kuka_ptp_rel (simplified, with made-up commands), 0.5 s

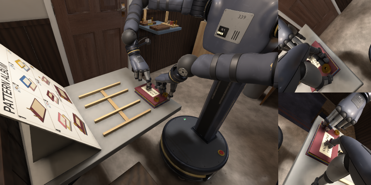R joints 94 53 -118 105 125 -39 -65, 454 -154 36, 2 5 -100, -4 100 5, 96, tips 15 -12 123, 24 106 124, 6 106 125, -10 41 66, -21 39 60. L joints 90 29 -111 107 102 -36 -29, 415 -11 41, 0 1 -100, 11 99 1, 32, tips 15 -23 125, 24 -70 125, 6 -70 125, -10 -41 63, -21 -38 58. Torso joints 692. Base. Camera 800 366 451, -42 -67 -61, -86 51 4

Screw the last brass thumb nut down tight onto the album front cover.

R: PTP_REL {A1 -0.49, A2 0.21, A3 0.70, A4 0.07, A5 -0.58, A6 -0.31, A7 0.38}
R: GRIP(88.2)
L: PTP_REL {A1 -7.00, A2 3.30, A3 6.78, A4 10.70, A5 -43.85, A6 -9.21, A7 60.21}
L: SET_ring({ring_x 0.0, ring_y 0.0, ring_z 1.5})
L: SET_little({little_x -0.4, little_y -1.4, little_z 1.2})
